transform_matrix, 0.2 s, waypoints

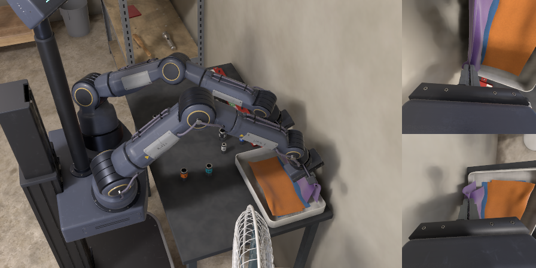R 676 -335 131, 46 0 -89, -89 0 -46, 2. L 676 -142 130, 46 0 -89, -89 0 -46, 2. Base. Camera 44 -1061 1225, 23 67 -70, 94 -33 0
right matrix: -0.004 -0.888 0.460 0.676 -1.000 0.002 -0.004 -0.335 0.002 -0.460 -0.888 0.131; gripper: 0.002
left matrix: -0.004 -0.890 0.456 0.676 -1.000 0.003 -0.002 -0.142 0.000 -0.456 -0.890 0.130; gripper: 0.002
base: 0.000 0.000 0.000

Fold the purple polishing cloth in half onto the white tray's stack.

right matrix: -0.004 -0.877 0.481 0.662 -1.000 -0.001 -0.011 -0.335 0.010 -0.481 -0.877 0.124; gripper: 0.000
left matrix: -0.004 -0.877 0.480 0.662 -1.000 0.004 -0.001 -0.140 -0.001 -0.480 -0.877 0.123; gripper: 0.000
